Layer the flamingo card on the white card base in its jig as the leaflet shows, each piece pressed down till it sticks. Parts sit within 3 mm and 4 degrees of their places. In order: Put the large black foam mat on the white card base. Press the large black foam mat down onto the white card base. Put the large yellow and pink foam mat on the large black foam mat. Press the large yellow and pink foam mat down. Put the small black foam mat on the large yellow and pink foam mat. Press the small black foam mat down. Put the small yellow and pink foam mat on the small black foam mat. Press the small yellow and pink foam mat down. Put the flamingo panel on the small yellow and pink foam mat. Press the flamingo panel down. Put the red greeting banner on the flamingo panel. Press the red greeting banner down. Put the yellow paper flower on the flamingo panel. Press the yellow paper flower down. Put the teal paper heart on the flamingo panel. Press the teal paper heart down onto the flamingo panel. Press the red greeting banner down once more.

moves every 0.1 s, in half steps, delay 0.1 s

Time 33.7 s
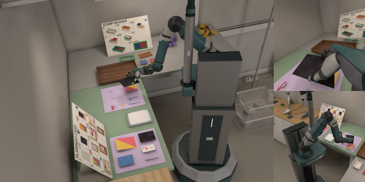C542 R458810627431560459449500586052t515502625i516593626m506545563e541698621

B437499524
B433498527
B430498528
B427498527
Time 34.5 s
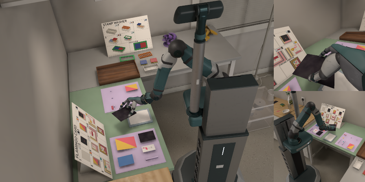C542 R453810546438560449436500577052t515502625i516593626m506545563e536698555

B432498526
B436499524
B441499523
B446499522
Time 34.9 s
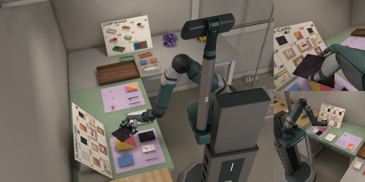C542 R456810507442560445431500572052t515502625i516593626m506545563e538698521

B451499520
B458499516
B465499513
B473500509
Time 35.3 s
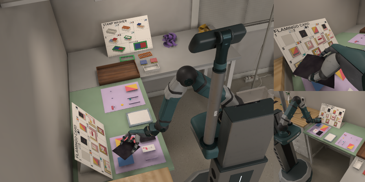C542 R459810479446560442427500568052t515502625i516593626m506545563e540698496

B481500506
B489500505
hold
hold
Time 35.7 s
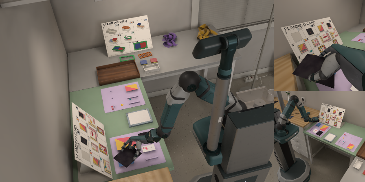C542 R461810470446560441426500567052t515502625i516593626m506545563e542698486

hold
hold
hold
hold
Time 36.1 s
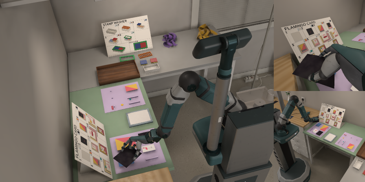C542 R461810470447560441425500567052t515502625i516593626m506545563e542698486

R503502519500504500500
R508506539500508500500
R512512564500512500500
R516516583500516500500
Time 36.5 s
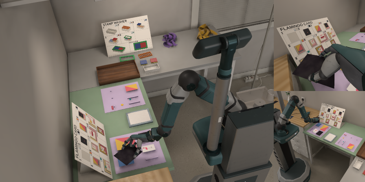C542 R461810475444560443428500569052t515502625i516593626m506545563e542698488

R517518598500520500500
R518516604500522500500
R519518606500522500500
R519518606502522499500
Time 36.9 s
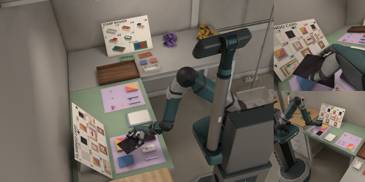C542 R465814495437560451439500579052t515502625i516593626m506545563e540700496

R519520606502522499500
R519518606500522500500
R519518606500522500500
R518518609502522499500
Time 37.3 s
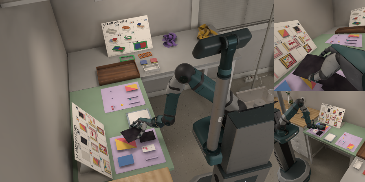C542 R468818517430560462452500588052t515502625i516593626m506545563e540703507

R518518609502522499500
R519518606500522500500
R519518606500522500500
R521518605500520500500
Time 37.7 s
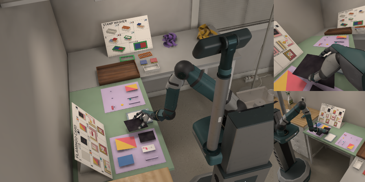C542 R472822539425561473466500594052t515502625i516593626m506545563e540706518

R518516595502518499500
R516514583502516499500
R514510563500512500500
R511506544500508500500
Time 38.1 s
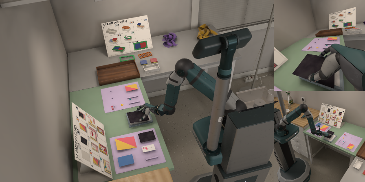C542 R475825558423561483478500598052t515502625i516593626m506545563e542710527

R506504524
R503502510500502500500
hold
hold
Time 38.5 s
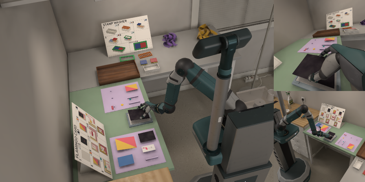C542 R476826562422561485481500598052t515502625i516593626m506545563e543712530

R501506502
R501514502
R499522503
R498526501
R500522500
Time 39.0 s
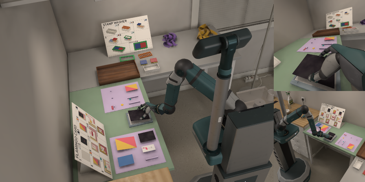C542 R476829563422561485481500598052t515502625i516593626m506545563e542714531

R500516500
R501510502
R501506502
R502504499
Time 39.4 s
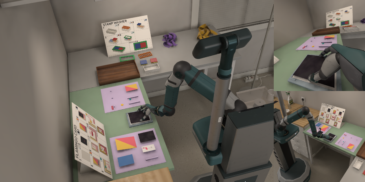C542 R475833563422561485481500598052t515502625i516593626m506545563e540717532

hold
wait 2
Rt500509501i500491501m500500501
Rt500502501i500498501m500499505
Rt500493500i500505500m500499509
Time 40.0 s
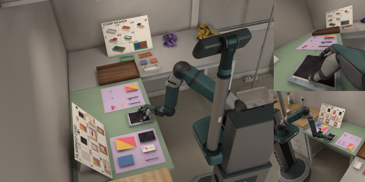C542 R476833563422561485481500598052t516502625i516593626m506545563e540718532

Rt500490499i500508499m500501508
Rt499489499m500500506
Rt499494499m500500504
Rt500498500
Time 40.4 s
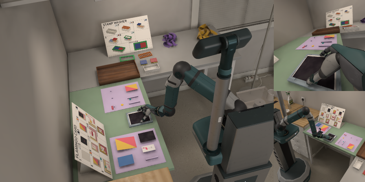C542 R476833563422561485481500598065t515493624i516601625m506544572e540718532

hold
R500496500t500501500
R500490500
R500488500
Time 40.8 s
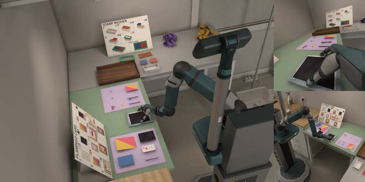C542 R476833563422561485481500598065t515492624i516601625m506544574e540718532

hold
hold
hold
R497496499507496496500
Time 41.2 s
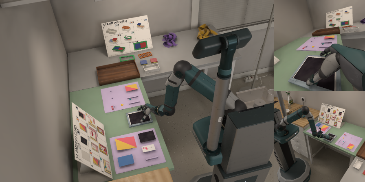C542 R476832563422561485481500598065t515492624i516601625m506544574e541716532

R495492498515490494500
R493492499519488494500
R493492499519488494500
R493494499515492494500
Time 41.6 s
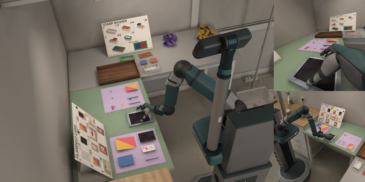C542 R475830563426566487475490596065t515492624i516601625m506544574e541716531

R495496498510494497500
R496502497505496497500
R499506498504498498500
R500506500
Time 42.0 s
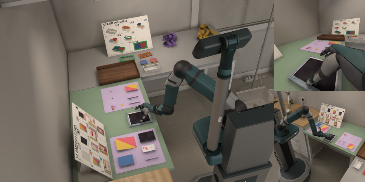C542 R474830562428568488470485594065t515492624i516601625m506544574e541716531

R500506500
hold
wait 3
R501498502
R499496503
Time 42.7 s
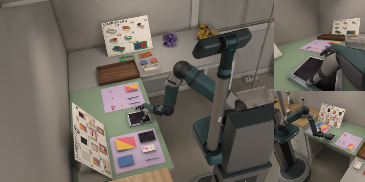C542 R474831562428569488470484594065t515492624i516601625m506544574e540717531

hold
R500498504
R500500504
R498500505
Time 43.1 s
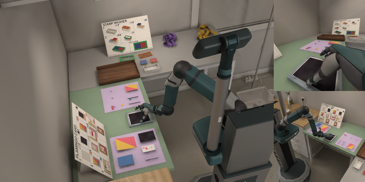C542 R473831563428569489470484594065t515492624i516601625m506544574e540716531

hold
R500500504
R500500504
R500500504500500500500
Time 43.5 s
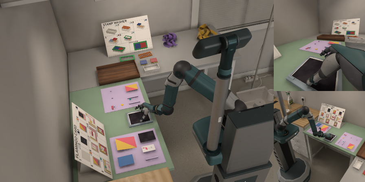C542 R473831564428569489470484594066t515491624i516601625m506544574e540716532

R499500503
Rt499503501
hold
Rt499504501
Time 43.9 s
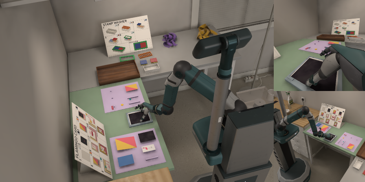C542 R473831564428569489471484594068t516490624i516601625m506544574e541717532

R501500497t499505501
R502500495
R503498494
R502498495t499504501
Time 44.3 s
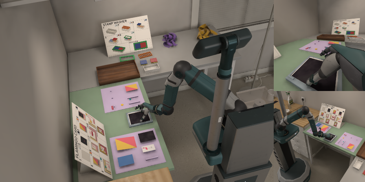C542 R473831563428569489470484594065t515492624i516601625m506544574e540716532

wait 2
Rt500501500
hold
Rt499500500
R502498499
Rt500499500
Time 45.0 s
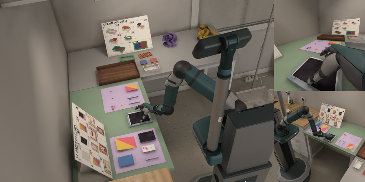C542 R473831563428569489470484594063t514494625i516601625m506544574e540716531

R500498500t501498500
hold
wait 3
R500502500
hold
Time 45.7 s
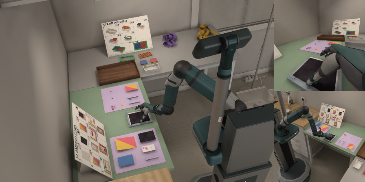C542 R473830563428569489470484594065t515492624i516601625m506544574e541716531

hold
R499500503
R500500504
R500500504
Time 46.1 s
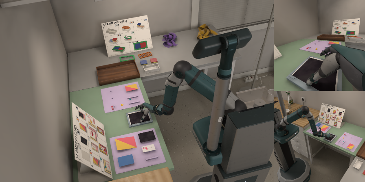C542 R473831563428569489470484594065t515492624i516601625m506544574e540716531

R498500505
hold
R500500504
hold
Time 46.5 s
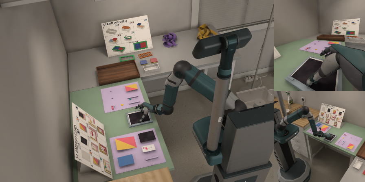C542 R473831564428569489471484594065t515492624i516601625m506544574e541716532

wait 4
R501498502
hold
R501500502500500500500
hold
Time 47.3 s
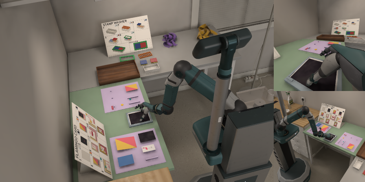C542 R473831565428569489471484594065t515492624i516601625m506544574e541716532

hold
R503500494
R505500488500498500500
R503500489
hold
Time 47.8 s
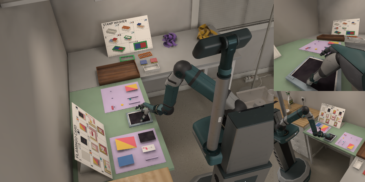C542 R474831563428569489470484594065t515492624i516601625m506544574e541716532

hold
R499500503
hold
R498500505
R498500505
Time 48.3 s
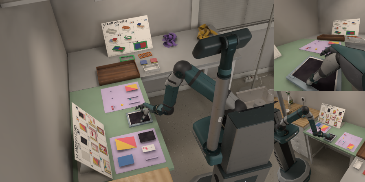C542 R474831563428569489470484594065t515492624i516601625m506544574e541716531

R498500505500500500500
R500500504
R500500504
Rt499502500
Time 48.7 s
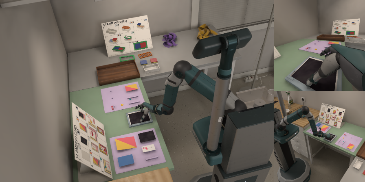C542 R473831564428569489470484594067t516490624i516601625m506544574e541716532

R499500503500500500500t499503501
Rt499504501
Rt499505501
R500498500t499506501
R501496497
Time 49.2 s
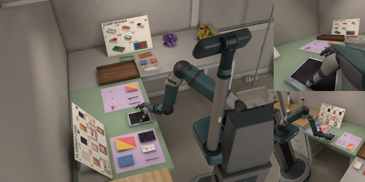C542 R473831565428569489471484594069t516489623i516601625m506544574e541717532

R503492494t498507502
R502484492t498507502
R502476492502498499500
R502472492t499504501
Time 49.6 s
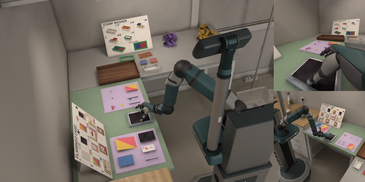C542 R474829563428569489470484594064t515493625i516601625m506544574e541715531

R502472492
R501482493t501497499
Rt501496499
R499498498500500500500
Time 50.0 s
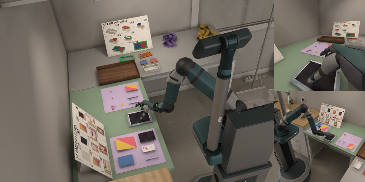C542 R474824562429569489469484594061t514496625i516601625m506544574e543710529

hold
R500500500t501499500
Rt518508502i501508498m499500505
Rt547537495i504519492m498510532
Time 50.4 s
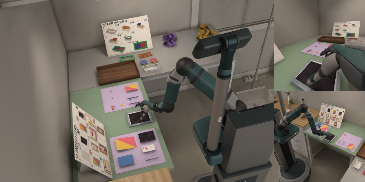C542 R474824562429569489469484594065t515493624i516601625m506544574e543710529

Rt558566478i508533481m497554551
Rt539586459i509531479m498598530
Rt500580453i507520484m500599496
Rt480553467
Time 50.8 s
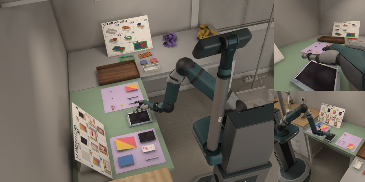C542 R474824562429569489469484594045t577551607i522631609m503591627e543710529

Rt484521488i502504495m501513491
Rt494502501i497492507m500494505
Rt496486510i491463523m499456520
Rt487473512i491428527m500414501
